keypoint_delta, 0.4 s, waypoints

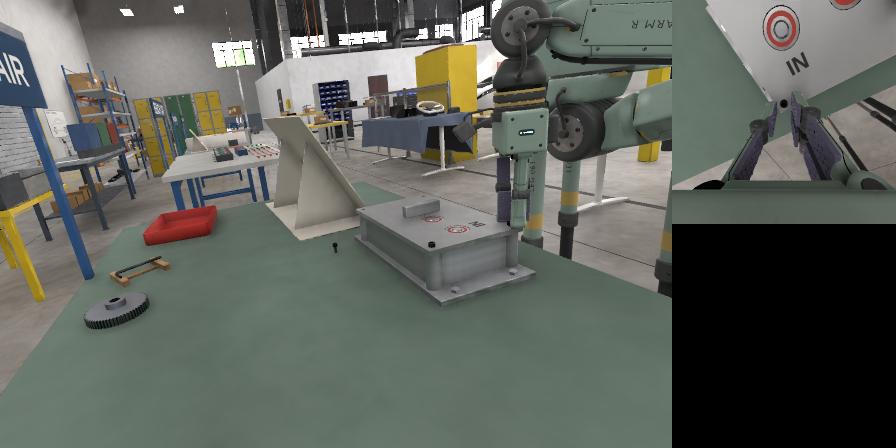R 245 185 530, 0 100 0, 19 0 98, 18. Base. Camera 1139, -4 30 95, 99 12 0

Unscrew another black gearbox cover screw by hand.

R496500495472500521527500477 B500500500
